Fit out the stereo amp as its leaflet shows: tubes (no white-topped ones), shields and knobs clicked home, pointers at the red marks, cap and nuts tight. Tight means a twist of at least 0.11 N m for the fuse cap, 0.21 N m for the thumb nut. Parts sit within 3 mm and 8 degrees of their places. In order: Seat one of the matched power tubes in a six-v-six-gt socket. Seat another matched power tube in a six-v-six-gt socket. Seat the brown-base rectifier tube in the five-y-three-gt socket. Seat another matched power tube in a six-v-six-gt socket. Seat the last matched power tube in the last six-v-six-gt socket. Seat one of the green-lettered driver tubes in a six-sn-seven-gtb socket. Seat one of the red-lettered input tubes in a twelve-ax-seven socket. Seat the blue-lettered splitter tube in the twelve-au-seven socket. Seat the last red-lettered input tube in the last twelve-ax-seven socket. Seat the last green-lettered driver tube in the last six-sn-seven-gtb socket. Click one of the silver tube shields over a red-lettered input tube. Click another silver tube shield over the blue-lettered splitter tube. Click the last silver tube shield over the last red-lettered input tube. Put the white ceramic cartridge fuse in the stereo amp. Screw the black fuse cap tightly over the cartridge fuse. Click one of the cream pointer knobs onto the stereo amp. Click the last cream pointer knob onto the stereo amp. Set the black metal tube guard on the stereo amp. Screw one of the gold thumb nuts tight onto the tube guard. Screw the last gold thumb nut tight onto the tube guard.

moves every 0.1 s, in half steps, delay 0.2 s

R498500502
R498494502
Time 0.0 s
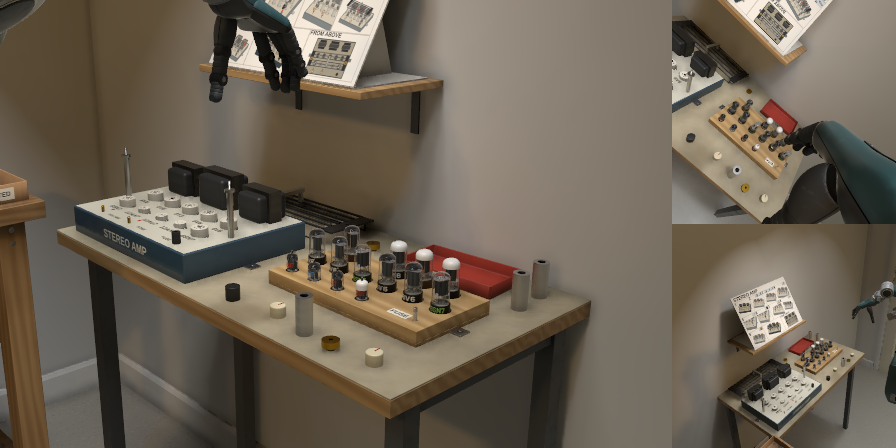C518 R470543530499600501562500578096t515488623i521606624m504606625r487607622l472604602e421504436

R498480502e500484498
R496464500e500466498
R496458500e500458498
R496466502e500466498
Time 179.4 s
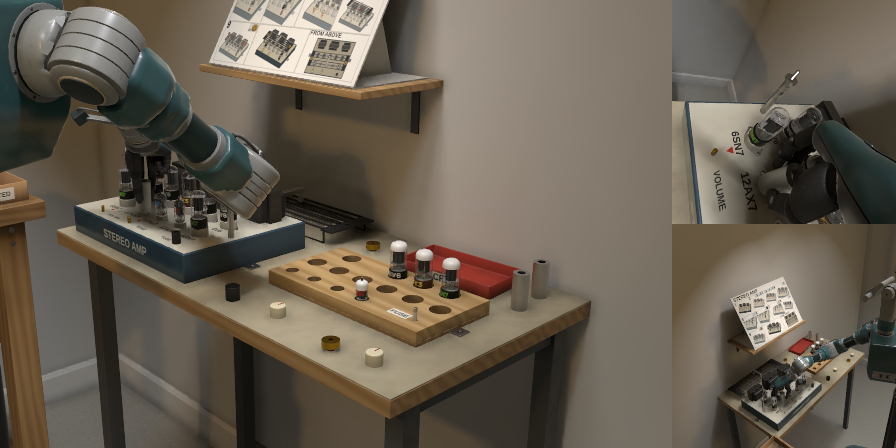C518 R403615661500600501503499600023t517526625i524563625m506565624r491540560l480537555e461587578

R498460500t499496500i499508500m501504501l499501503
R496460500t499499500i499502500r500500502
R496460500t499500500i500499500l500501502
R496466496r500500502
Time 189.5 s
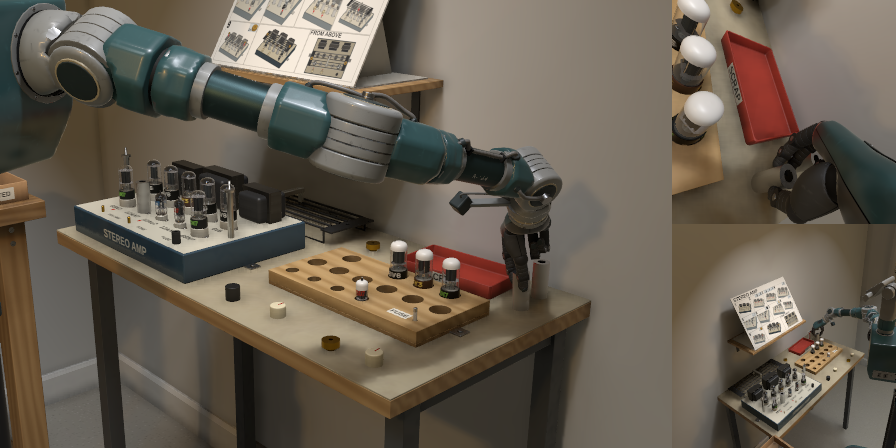C518 R573627574517599499503500600019t515531624i524564625m506564625r491540562l479540556e503554505

hold
Ri498483494r499501497l500501498
Rl502498501
hold
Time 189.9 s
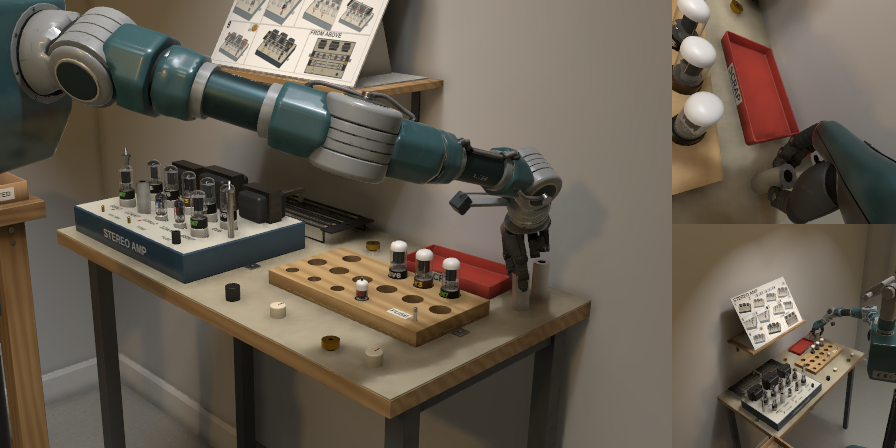C518 R573627574517599499503500600019t515531624i524564626m507564625r491540559l479540554e503554505

hold
Ri496484494
hold
hold
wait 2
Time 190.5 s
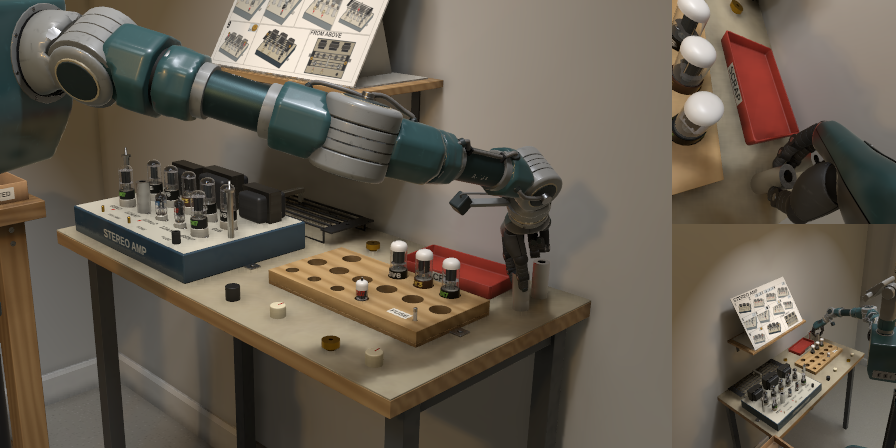C518 R573627574517599499503500600019t515530624i524564626m507564625r490541558l480538554e503554505

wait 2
R490472501500500498500
R479444506
R459426515500500496500
R436426523501500494500
R421430527501500492500
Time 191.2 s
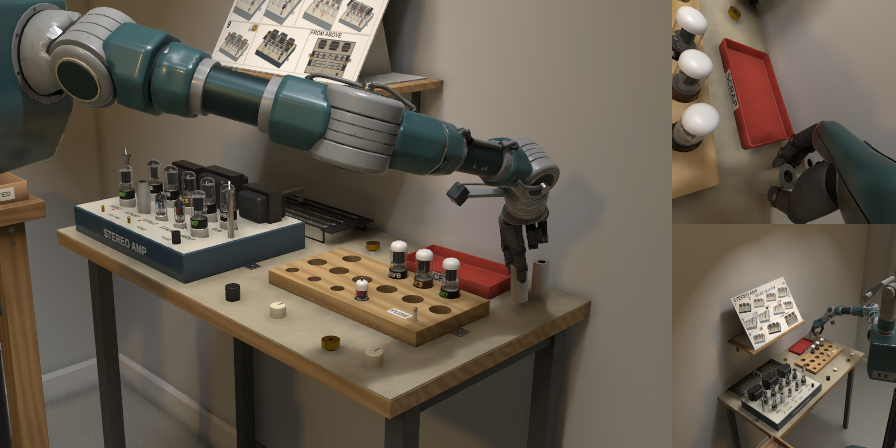C518 R572622575518598499503500600019t515530624i524564626m507564625r490541558l480538554e503549502

R413436529501498494500
R409444530501498494500
R407450530501500494500e489448483
R405452530501500494500
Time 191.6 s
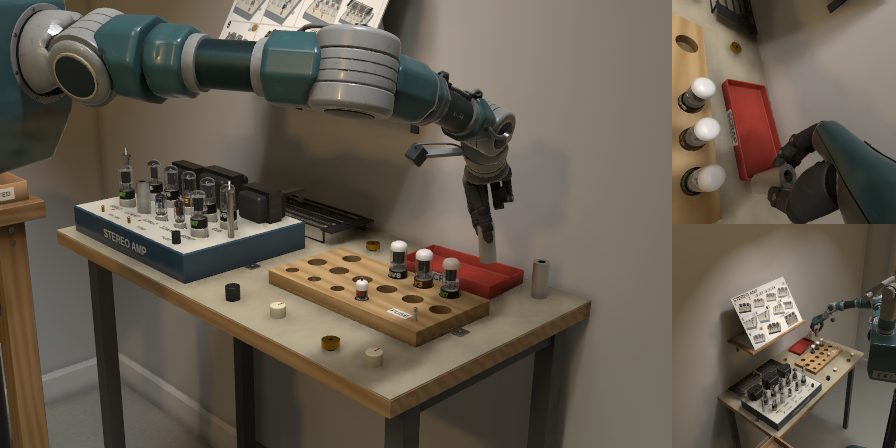C518 R557607580523597500503500600019t515530624i524564626m507564625r490541558l480538554e502531493

R403454528500500496500
R401460526500500496500
R399464528500500496500
R399468528
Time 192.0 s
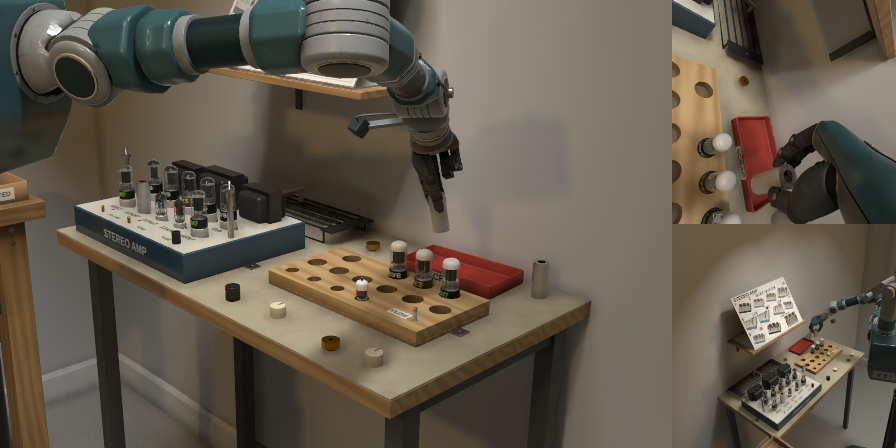C518 R537597585528596499503500600019t515530624i524564626m507564625r490541558l480538554e499519490

R399468530500500498500
R399472532
R399476534
R401478536
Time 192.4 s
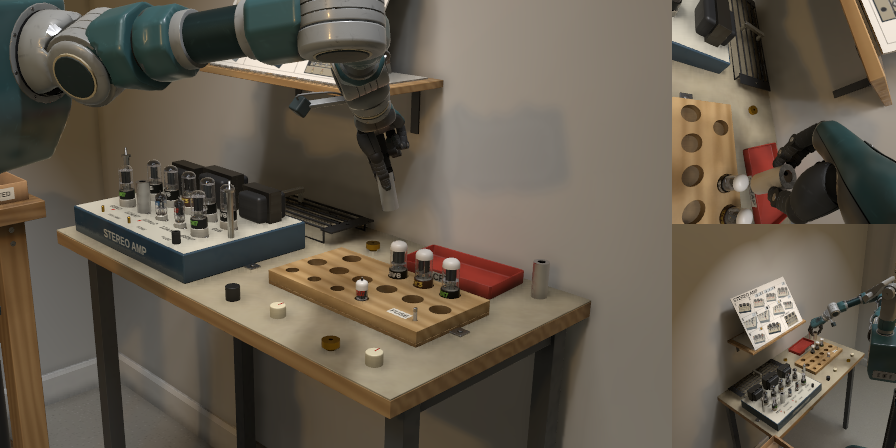C518 R516589591530595500503500600019t515530624i524564626m507564625r490541558l480538554e498517489

R402478538
R404480540500502502500e521628564
R404484544
R404486548500500502500
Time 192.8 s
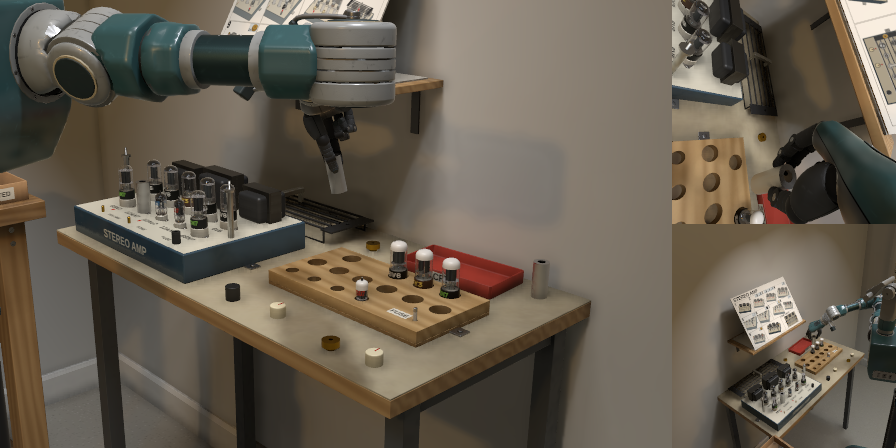C518 R495584599531595500502499600019t515530624i524564626m507564625r490541558l480538554e502534495

R406488548498500504500
R405492550498500504500
R407494552499500506500
R409498555499500506500
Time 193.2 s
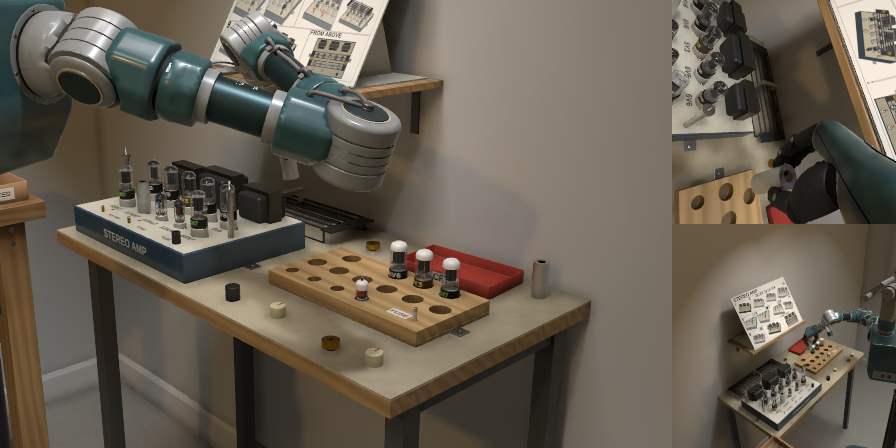C518 R475581609529596500503499600019t515530624i524564626m507564625r490541558l480538554e503560518

R409502557499500506500
R409506559499500506500
R413508559501500506500
R415512559501500506500
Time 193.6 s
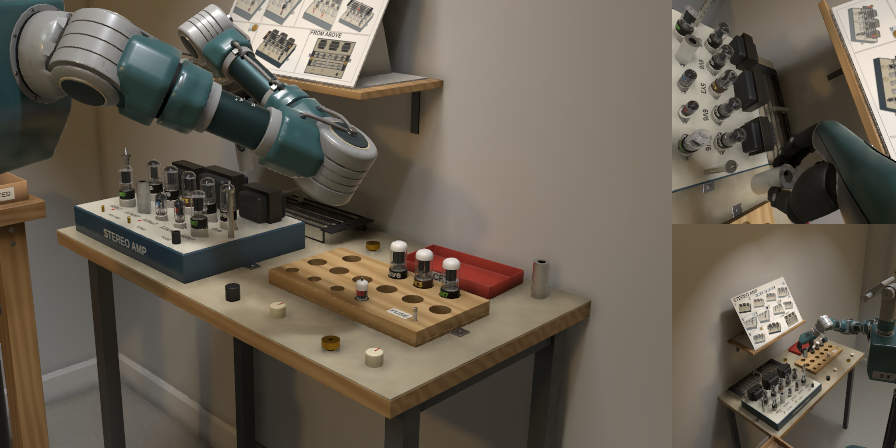C518 R457580619525597499503500600019t515530624i524564626m507564625r490541558l480538554e496571546

R415514559501500506500
R415518559501500506500
R415524559501500506500
R419530557501500508500
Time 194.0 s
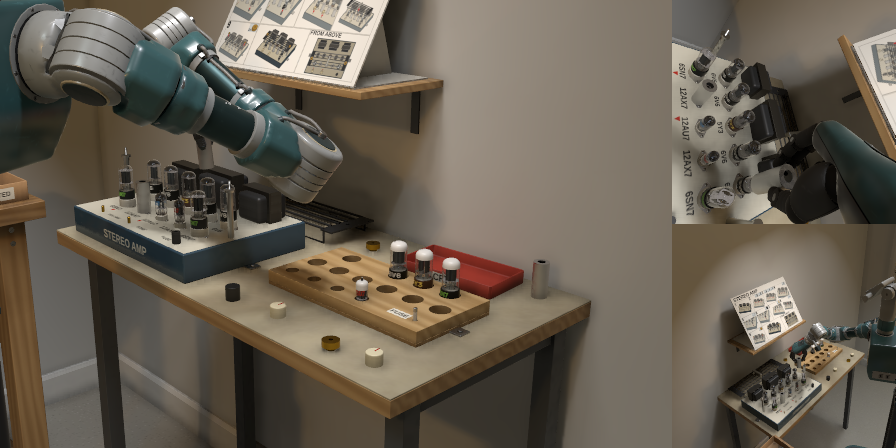C518 R436583633520598499503500600019t515530624i524564626m507564625r490541558l480538554e484576565

R425534552501500506500
R445536537502500504500e464510523
R466534523
R485522511502500502500
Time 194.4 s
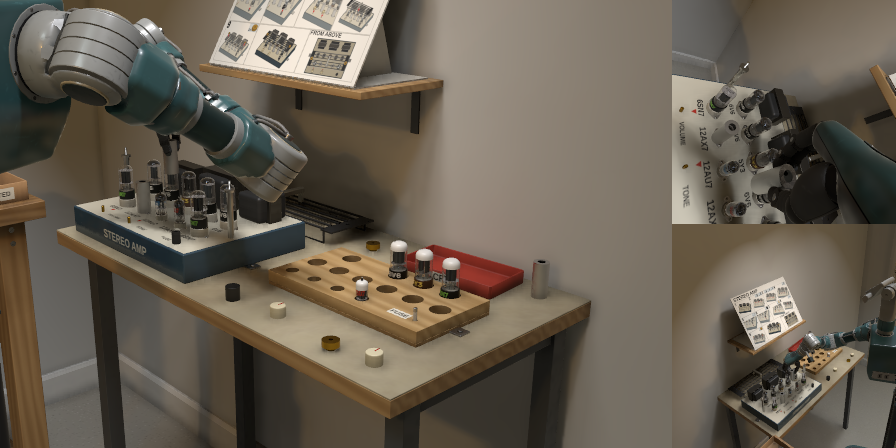C518 R421588644516599499503500600019t515530624i524564626m507564625r490541558l480538554e470580577

R494508501
hold
hold
hold
